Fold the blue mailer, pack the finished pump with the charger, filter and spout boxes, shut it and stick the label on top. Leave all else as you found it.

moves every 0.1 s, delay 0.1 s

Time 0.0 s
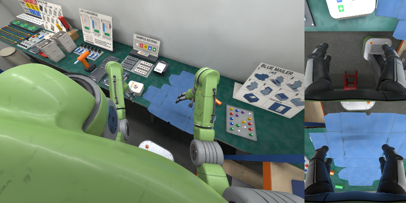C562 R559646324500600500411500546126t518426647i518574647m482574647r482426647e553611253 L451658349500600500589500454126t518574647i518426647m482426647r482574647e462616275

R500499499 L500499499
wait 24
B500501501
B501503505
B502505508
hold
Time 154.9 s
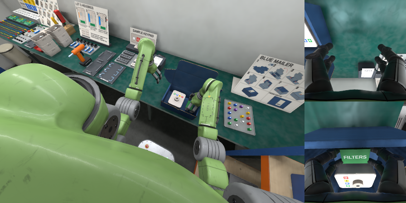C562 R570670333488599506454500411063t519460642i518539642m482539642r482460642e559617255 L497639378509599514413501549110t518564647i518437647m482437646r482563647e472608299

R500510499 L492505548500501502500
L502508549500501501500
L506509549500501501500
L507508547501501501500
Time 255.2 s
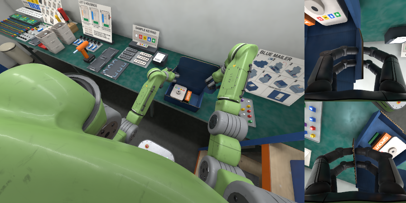C562 R597632349504600508401505488000t519491629i518506629m482508630r482493630e569594275 L539637379555557561426499567000t518515630i518499625m482497629r482512630e468626278

hold
Rt499504498
Lr500488494
hold
hold
L500499499
Li500506498
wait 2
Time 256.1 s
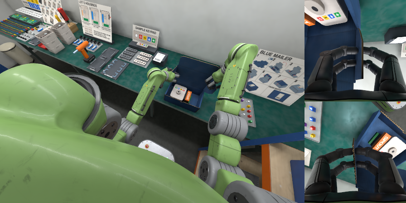C562 R597632349504600508401505488000t518491629i518506629m482508630r482493630e569594275 L539637379554558561426499567000t518515630i518499625m482496629r482512630e468626278

L500500499i500505498m500508495r500489495
Lt500498499i500502499m500504498r500495498
Lt500501500i500501500m500499500r500499500
Li500499500r500501500
Lt500502500i500498500m500498500r500502500
Lt500502500i500497500m500497500r500502500
Lt500503500i500496500m500497500r500503500
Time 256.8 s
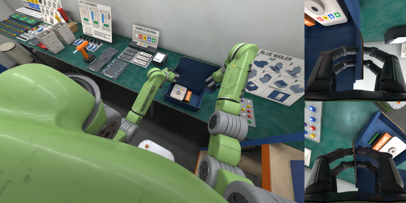C562 R597632349504600508401505488000t518491629i518506629m482508630r482493630e569594275 L539637379554558561426499567003t518517630i518498626m482495630r482514631e468626278

hold
Lt500502499
Lm500499500
Lr500499500
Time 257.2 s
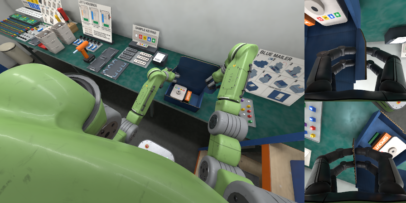C562 R597632349504600508401505488000t518491629i518506629m482508630r482493630e569594275 L539637379554558561426499567009t518520630i518495626m482492630r482516631e468626277

R499499499501502500500 L499498499495500505500
R498499498501505500500 L498498498488500512500
R497499498500506501500t501504498i499494497m499490494r499510493 L498496498484501517500
R497499499500507501500 L499494499481501519500t500499500
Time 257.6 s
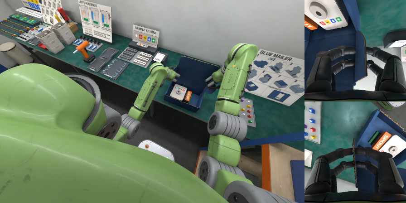C562 R596632349504600508400505493000t518491629i518506629m482507630r482493630e569594275 L539637378547570553426498568010t518520630i518494626m482492630r482515631e471623282

R498499499501507500500 L498492499479501520500
R497499499501507500500 L498491499479501521500
R497499499500507501500 L498491498480501520500
R497499499500507501500 L498492498482500518500
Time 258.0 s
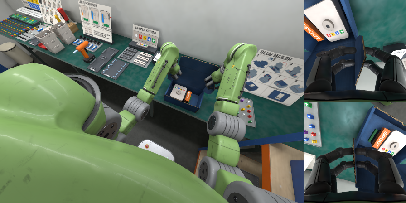C562 R595632349504600508400504504000t519491629i518506630m482507630r482493630e568595275 L537635377523593528428497570009t518520630i518494626m482492630r482515631e482608298

L498493498486500515500
L498495498490501511500
R499499499501501500500 L498497498494501506500
hold
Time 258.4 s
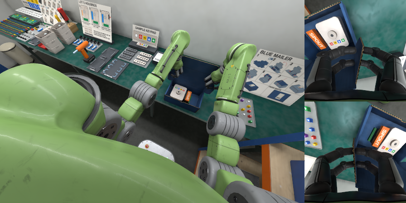C562 R595632349504600508400503508000t519491629i518506630m482507630r482493630e568595275 L536633376504600509429497571009t518520630i518494626m482492630r482515631e491593309

hold
hold
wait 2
Lt501493501i500499505m500503501r500496500
Lt501492501i500500505m500504501r500495500
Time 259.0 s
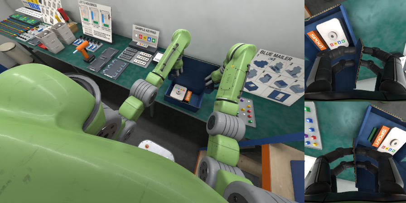C562 R595632349504600508400503509000t519491629i518506630m482507630r482493630e568595275 L536633376503600508429497571009t518520630i518494626m482492630r482515631e491592310

Lt500498501i500501504r500495500
Li500503501r500495500
Lt500498499i500501499m500501499r500499499
Lt500494498i500504497m500505497r500495497
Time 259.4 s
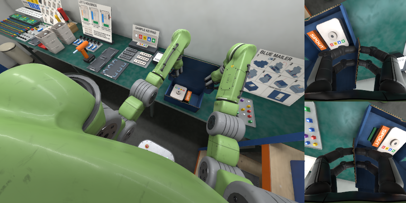C562 R595632349504600508400503509000t519491629i518506630m482507630r482493630e568595275 L536633376503600508429497571005t518516631i518495631m482495631r482511631e491592310

Lt500491496i500507495m500509494r500491494
Li500508494m500511493r500489493
Li500507495r500490494
hold
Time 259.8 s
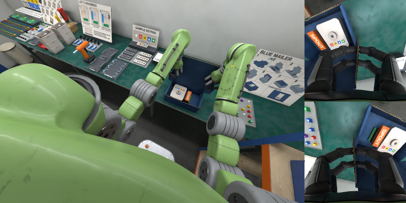C562 R595632349504600508400503509000t519491629i518506630m482507630r482493630e568595275 L536633376503600508430497571000t518512630i518497629m482495630r482510630e491592310

R498500498501503500500m499490493r499511492 L500499498500497500500
R495501497503511500500 L501500495501488498500
R492501497504519500500 L503501492503480496500
R490502496506522501500 L503502491504478496500
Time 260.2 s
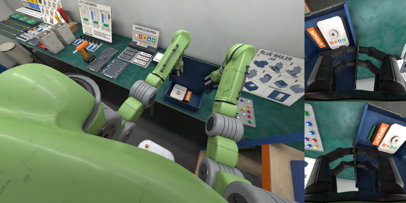C562 R594632349505599510402502520000t519491629i518506629m482507630r482493630e567597274 L537633375505599509422498562000t518512630i518497629m482495630r482510630e491592309

R489503495509522500500 L502503490505478494500
R489506493512519499500 L501506487508481492500
R489509489515514497500 L498509485512485491500
R490513485518508493500 L495513483516492490500
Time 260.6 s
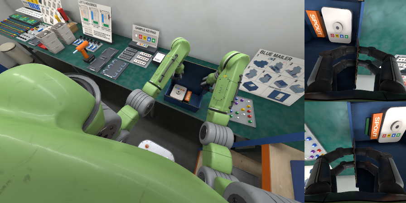C562 R589634347510597523413498549000t519491629i518506629m482507630r482493630e564606268 L538635371510597522407502536000t518511630i518497629m482495630r482510630e487597301

R491517484521503491500 L492516482520498490500
R493519484522500490500 L492519483521500490500
R494520486521500490500 L493520485521500490500
R495522488521500490500t500503499i499495498 L493522487521500490500
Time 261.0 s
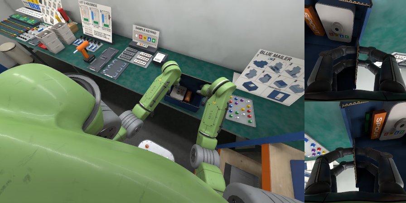C562 R587641341523583550414493551000t519491629i518506629m482508630r482493630e557625248 L536642365523584550406507533000t518511630i518497629m482495630r482510630e475613283

R495523489522500490500 L494523488521500491500
R496522491521500490500 L495522490520500491500
R497518494517500492500 L496518492517500492500
R498511497510500495500 L497511495510500496500
